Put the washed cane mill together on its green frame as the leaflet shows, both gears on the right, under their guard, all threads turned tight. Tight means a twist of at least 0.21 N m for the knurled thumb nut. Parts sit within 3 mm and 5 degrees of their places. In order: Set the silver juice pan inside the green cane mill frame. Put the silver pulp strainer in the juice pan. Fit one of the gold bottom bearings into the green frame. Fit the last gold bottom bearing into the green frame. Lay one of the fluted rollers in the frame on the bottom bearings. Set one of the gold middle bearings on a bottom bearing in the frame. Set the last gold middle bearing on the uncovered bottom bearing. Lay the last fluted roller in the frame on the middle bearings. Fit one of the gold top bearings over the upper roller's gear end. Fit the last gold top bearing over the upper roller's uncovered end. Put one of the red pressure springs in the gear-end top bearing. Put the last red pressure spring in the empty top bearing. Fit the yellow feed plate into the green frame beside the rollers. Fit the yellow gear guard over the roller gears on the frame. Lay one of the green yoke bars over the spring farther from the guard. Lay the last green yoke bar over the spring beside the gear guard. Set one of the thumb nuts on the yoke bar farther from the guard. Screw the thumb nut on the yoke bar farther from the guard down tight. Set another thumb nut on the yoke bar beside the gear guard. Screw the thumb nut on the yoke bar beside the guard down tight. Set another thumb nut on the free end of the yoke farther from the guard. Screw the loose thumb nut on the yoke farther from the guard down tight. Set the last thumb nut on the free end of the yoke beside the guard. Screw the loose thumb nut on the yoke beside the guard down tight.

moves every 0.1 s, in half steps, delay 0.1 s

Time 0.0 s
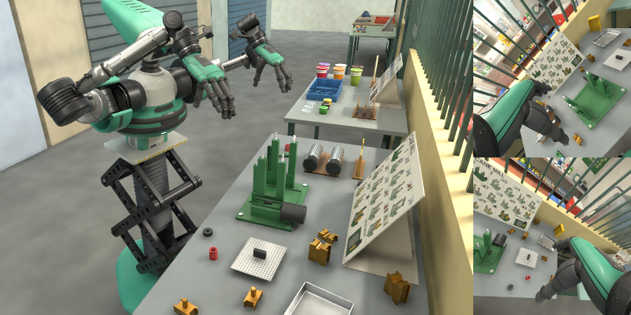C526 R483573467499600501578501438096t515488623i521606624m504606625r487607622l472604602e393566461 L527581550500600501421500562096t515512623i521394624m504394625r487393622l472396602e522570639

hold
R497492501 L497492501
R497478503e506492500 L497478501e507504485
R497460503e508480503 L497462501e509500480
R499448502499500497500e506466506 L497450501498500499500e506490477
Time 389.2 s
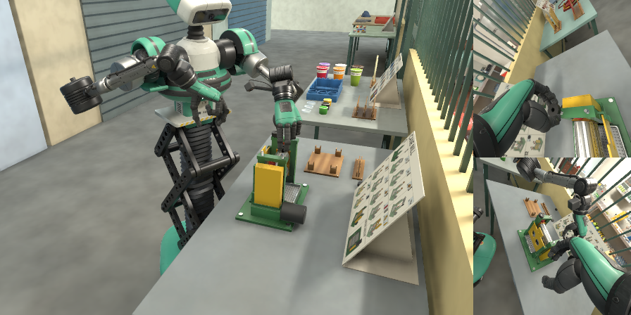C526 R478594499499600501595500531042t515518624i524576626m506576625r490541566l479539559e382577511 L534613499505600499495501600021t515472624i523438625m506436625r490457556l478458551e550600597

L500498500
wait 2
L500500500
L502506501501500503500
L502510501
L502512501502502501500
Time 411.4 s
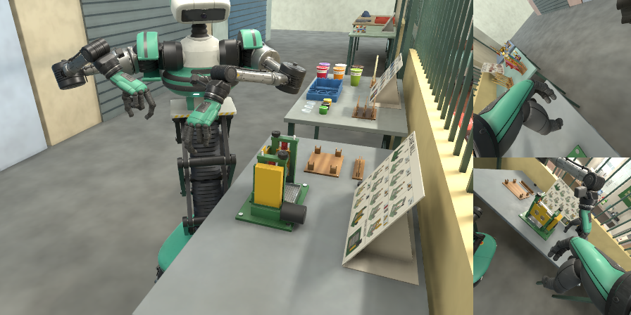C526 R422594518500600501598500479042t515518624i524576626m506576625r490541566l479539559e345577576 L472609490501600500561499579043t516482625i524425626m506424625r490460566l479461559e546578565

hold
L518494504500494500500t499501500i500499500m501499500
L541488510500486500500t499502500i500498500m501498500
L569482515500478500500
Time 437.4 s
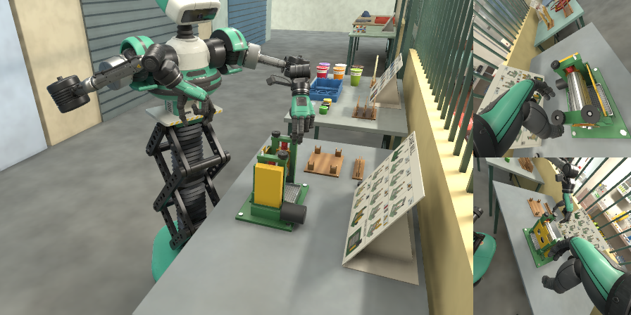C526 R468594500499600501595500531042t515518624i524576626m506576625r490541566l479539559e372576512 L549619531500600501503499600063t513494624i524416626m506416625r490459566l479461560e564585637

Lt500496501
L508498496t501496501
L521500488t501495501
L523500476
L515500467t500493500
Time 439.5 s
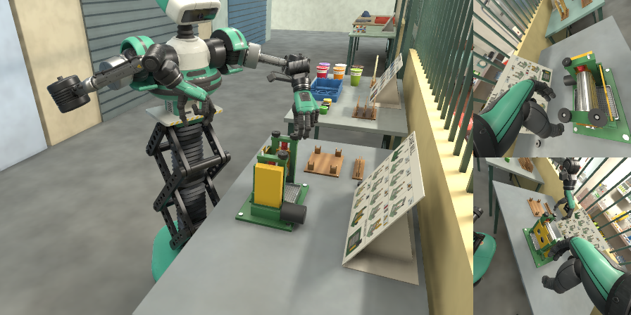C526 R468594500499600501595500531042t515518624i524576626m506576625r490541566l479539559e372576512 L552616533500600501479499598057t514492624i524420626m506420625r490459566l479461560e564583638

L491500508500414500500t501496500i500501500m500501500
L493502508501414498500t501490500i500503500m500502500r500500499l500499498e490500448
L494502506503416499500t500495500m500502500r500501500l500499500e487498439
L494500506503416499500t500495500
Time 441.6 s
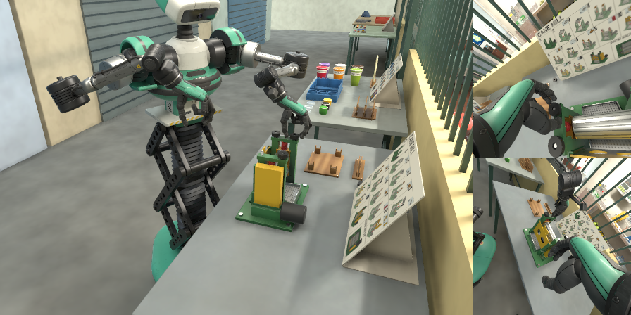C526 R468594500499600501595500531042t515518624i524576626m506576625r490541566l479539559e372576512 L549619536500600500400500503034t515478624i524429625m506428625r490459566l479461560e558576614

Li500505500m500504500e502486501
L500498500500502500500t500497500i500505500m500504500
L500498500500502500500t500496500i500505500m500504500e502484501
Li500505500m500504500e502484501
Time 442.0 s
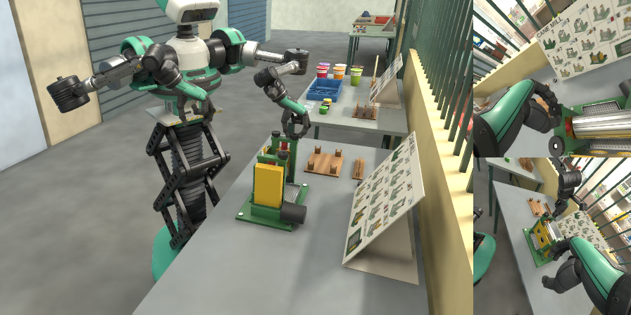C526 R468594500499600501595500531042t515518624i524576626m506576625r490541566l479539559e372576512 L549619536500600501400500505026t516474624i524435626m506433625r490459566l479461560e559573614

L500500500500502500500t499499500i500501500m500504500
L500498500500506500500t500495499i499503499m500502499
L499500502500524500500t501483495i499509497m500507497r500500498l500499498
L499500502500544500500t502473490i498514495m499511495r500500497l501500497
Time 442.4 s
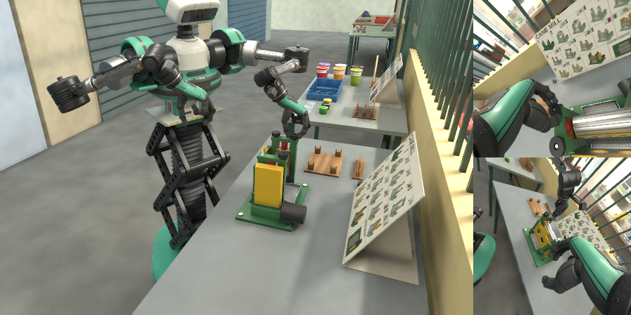C526 R468594500499600501595500531042t515518624i524576626m506576625r490541566l479539559e372576512 L549619536500600501400500509024t516474624i524436626m506434625r490459566l479461560e559572615

L499498502500556500500t501479493i499511496m500509496l501500497
L500498500500558500500t501478493i498513496m500510496r500500497l501499497
L500498500499556502500t500475492i498514496m500511496r500500497l501500497
L500498500499556502500t500472489i497515495m499512495l500500498
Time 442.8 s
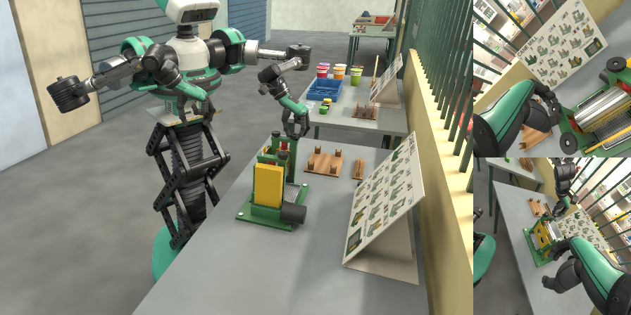C526 R468594500500600501595500531042t515518624i524576626m506576625r490541566l479539559e372576512 L549619536500600501414500551021t518472624i524437625m506436624r490459561l479460555e563572626

L500498500500558500500t500471488i497516494m499512495r500500497l500500498
L500498500498558499500t498471489m500512495l500500498
L500498500497556501500r499499497l500499498
L500498500499556502500
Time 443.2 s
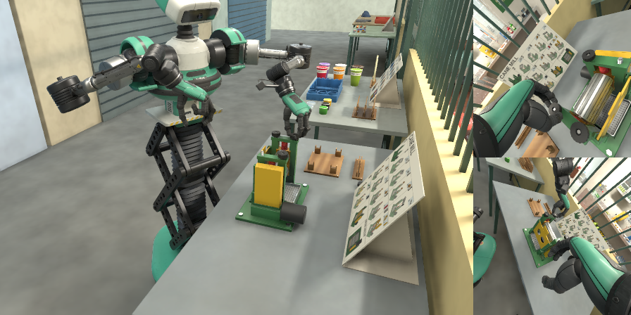C526 R468594500499600501595500531042t515518624i524576626m506576625r490541566l479539559e372576512 L549619537500600501438500579020t521472624i523436625m505437624r491460559l479460553e565572634

L499498497500558500500t494471489l500499499
L497498497500558500500i498518494m501509496r500499499l500499499
L496498499499558502500t492471488e501496522
L496498499499558502500
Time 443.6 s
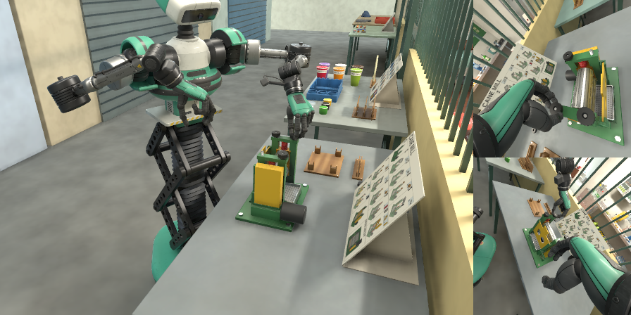C526 R468594500499600501595500531042t515518624i524576626m506576625r490541566l479539559e372576512 L550619537500600501480499598020t522471624i523435626m505439624r490458557l478459552e566572642

L494498498500558500500t491471488i499519493r500499499l500499499
L494498498500558500500
L492498499499560502500t488471488m501506497
L492498499499560502500
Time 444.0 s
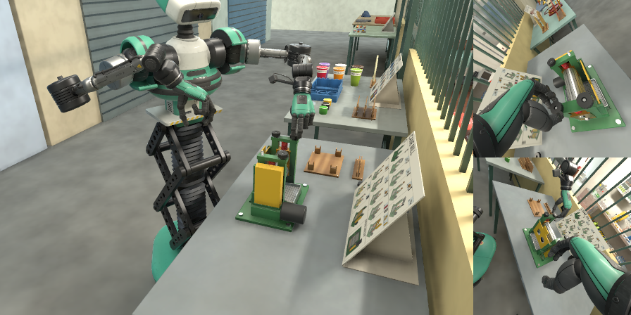C526 R468594500499600501595500531042t515518624i524576626m506576625r490541566l479539559e372576512 L550619536500600501516499599018t524471624i525435626m505440624r490457556l478458551e566573643

L490498499500560500500t486472488
L489498501502560501500
L489498501502562501500t482472488e496504463
L487500502501562503500t490474489i496521493
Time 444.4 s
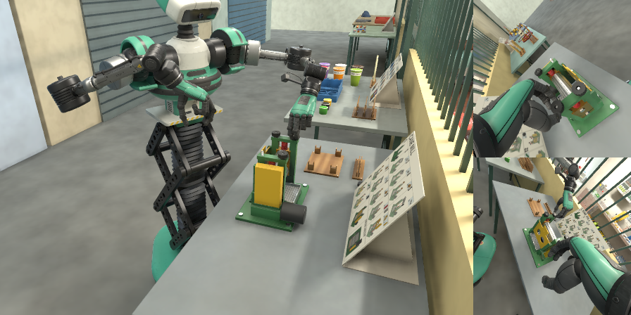C526 R468594500499600501595500531042t515518624i524576626m506576625r490541566l479539559e372576512 L550619535501600499559500581010t507463621i525435626m506443622r490457556l478458551e565575636

L487500508504562501500t504481494i496524492m500505499
L494500513504556499500t512490498i497517495m499507498
L499500515502536501500m499510496
Lt510491497i497515495m499512495
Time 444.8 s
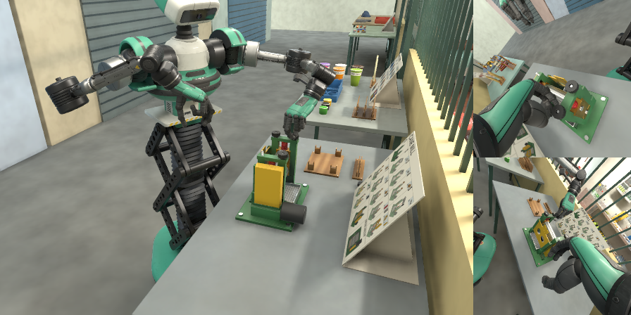C526 R467594500500600501595500531042t515518624i524576626m506576625r490541566l479539559e372576512 L548618534500600499584501555000t507448616i523443625m505442624r490457556l478458551e563577628

Lt510490496i497516494m500513494
Lm500514494
L501498504500500500500t510490496i497518493
Lm499515493
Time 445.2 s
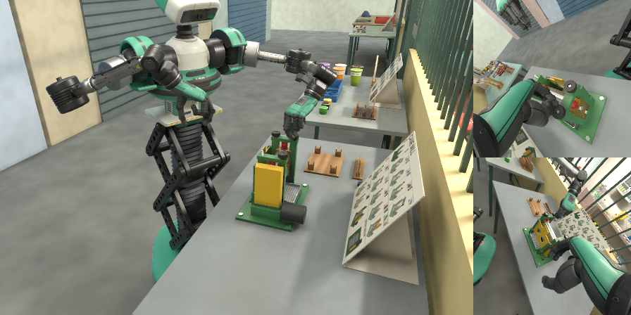C526 R467595500500600501595500531042t515518624i524576626m506576625r490541566l479539559e372576512 L547618534499600498584502554000t509448617i523444625m507442625r490457556l478458551e563577628

hold
L508500507t508489495i497515494m498516493
Li497516494
L502500501500500500500t507488495m499516492
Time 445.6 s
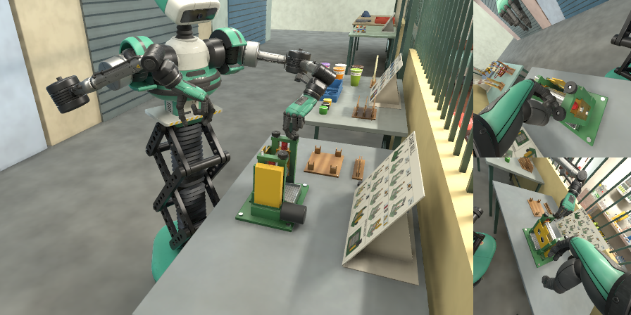C526 R467594500500600501595500531042t515518624i524576626m506576625r490541566l479539559e372576512 L547618534499600497585502553000t511447617i522445625m506442626r490457556l478458551e563577628

Li498517493
Lm499516491
Lt506487493m496516492
Lt506487492
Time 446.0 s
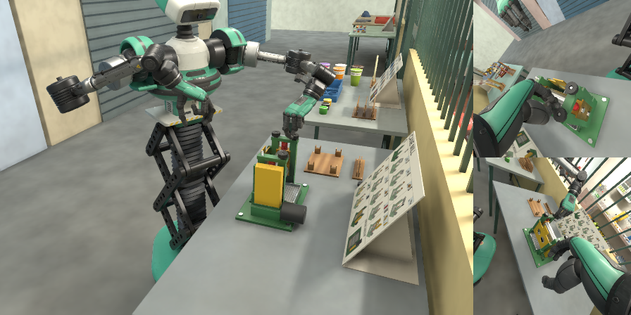C526 R467594500500600501595500531042t515518624i524576626m506576625r490541566l479539559e372576512 L547618533499600496585503553000t512447618i526450625m506442626r490457556l478458551e563577627

hold
Lt502493495m501506497
L508500509t502495497i494512495m501501500
L512502515505500497500t501506502i496504498m501494503r500500502l500501501
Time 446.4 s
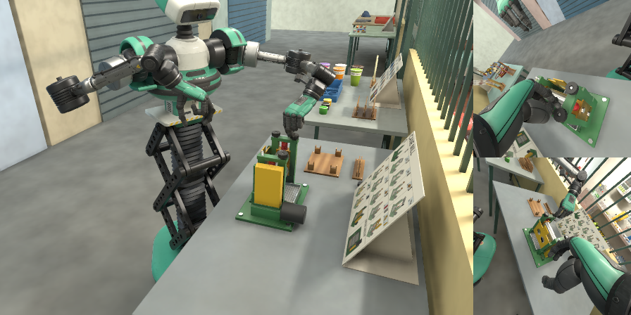C526 R467594500500600501595500531042t515518624i524576626m506576625r490541566l479539559e372576512 L547618533499600496585503553000t516441615i527450625m505456619r490457556l478458551e563577627

L516506520509500497500t499526508i498489501m501480506r500501503l501502505
L516508520t498539509i498479500m501473505r500502508l501501506
Li499480499m501475504r500501505l501502507
Lt498536506i499484499m501483501
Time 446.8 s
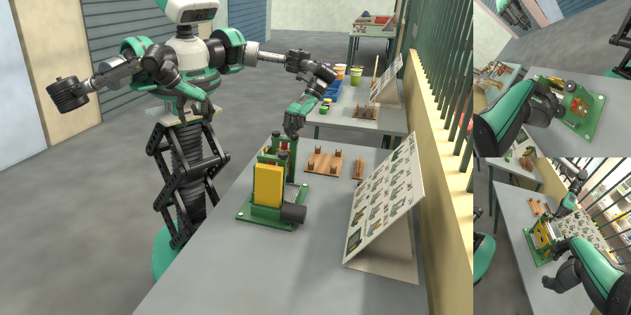C526 R467594500500600501595500531042t515518624i524576626m506576625r490541566l479539559e372576512 L548617536500600498585501553015t515460620i525430626m506431625r490459563l479460557e563576628

L504512506t499532504i499493499m501493500r500500502
Lt500535504i499499500l500500501
Lt501536503r500500502
Lt501538503r500500502
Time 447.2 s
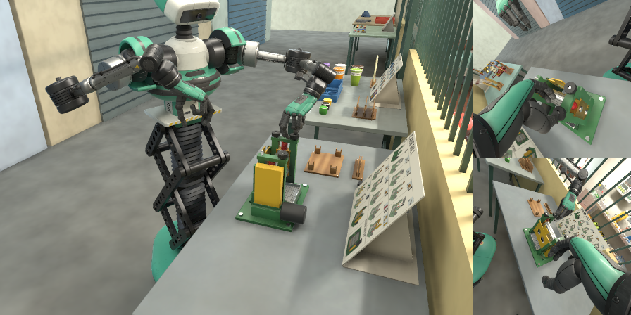C526 R467594500500600501595500531042t515518624i524576626m506576625r490541566l479539559e372576512 L547617535500600499585501553028t515467620i524424625m507424625r490459564l479461559e563576627

L515512513m500501500
L516514514504492499500t501533502
L505506504502458501500t500494501
L498500499500422500500t499482501
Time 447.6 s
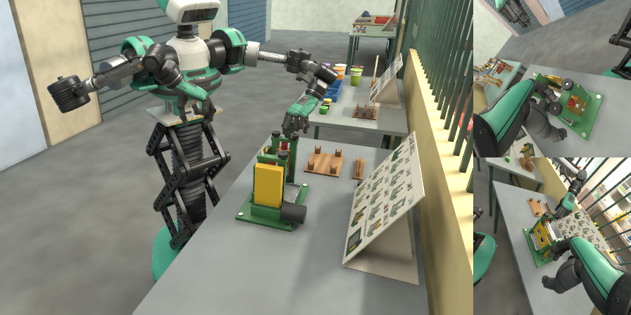C526 R468594501499600501595500531042t515518624i524576626m506576625r490541566l479539559e372576512 L550619537500600500581500558064t516503623i524424625m507425625r490459566l479461559e564577629

L496496501500406500500t499481501e513480570
L497496503498404499500t500489500
L499498502498404499500t500495500
L500500500500406500500
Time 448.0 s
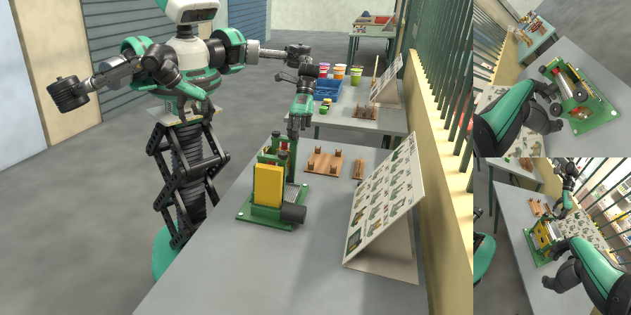C526 R467594500500600501595500531042t515518624i524576626m506576625r490541566l479539559e372576512 L549619537501600501527499596043t515483625i524424625m507425625r490459566l479461559e566574641

L498500499500404500500
L498500499500402500500
L499498497501402498500e496492454
L499498497501402498500
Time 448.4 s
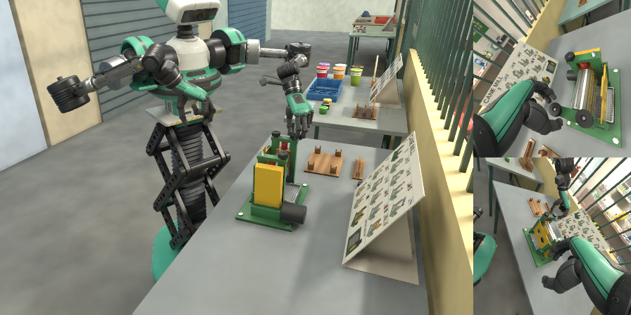C526 R468594500499600501595500531042t515518624i524576626m506576625r490541566l479539559e372576512 L549619536499600501449499586042t515482625i524424625m507425625r490459566l479461559e566571638

L500500500501400498500
L500502500501400498500e479500413
L500500500503402499500
L500498500503410499500e469496416
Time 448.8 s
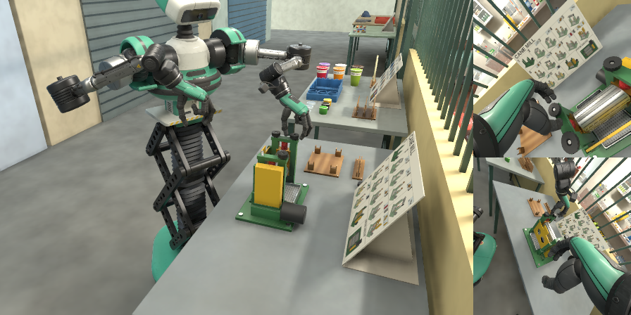C526 R468594500499600501595500531042t515518624i524576626m506576625r490541566l479539559e372576512 L549619536499600499405499531042t515482625i524424625m507425625r490459566l479461559e562572621

L499500502503440499500e477488444
L499498502503472499500
hold
L501500503503498499500
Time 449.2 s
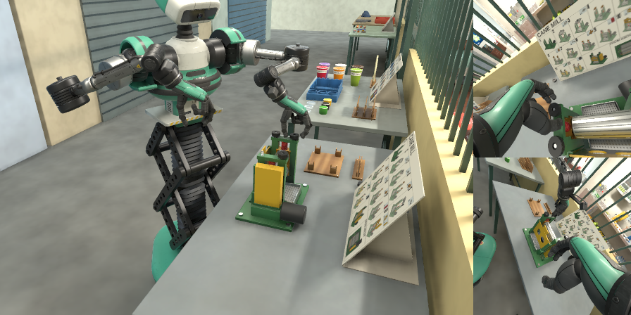C526 R467594500499600501595500531042t515518624i524576626m506576625r490541566l479539559e372576512 L549619536500600500400500503042t515482625i524424625m507425625r490459566l479461559e559570615

hold
hold
hold
Lt500495500i500504500m500505500
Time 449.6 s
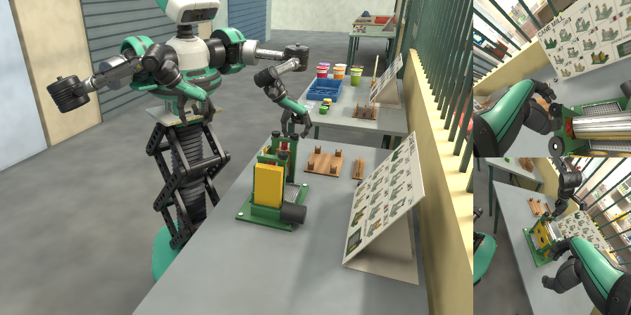C526 R468594500499600501595500531042t515518624i524576626m506576625r490541566l479539559e372576512 L549619536500600501400500503042t515482625i524424625m507425625r490459566l479461559e559570614

hold
L500500500500502500500t500495500i500504500m500505500
L500500500t500495500i500504500m500505500
L500500500500502500500t500495500i500504500m500505500
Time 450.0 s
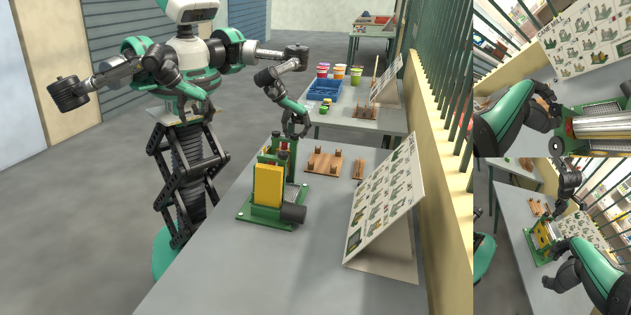C526 R468594500499600501595500531042t515518624i524576626m506576625r490541566l479539559e372576512 L549619536500600501400500504031t515476625i524429625m507431625r490459566l479461559e559570614

Lt500495500i500504500m500505500e501492503
L499498502500502500500t500494499i500504500m500505500
Lt500499499i500504500m500500499
L500500500500502500500i500504500m500500499
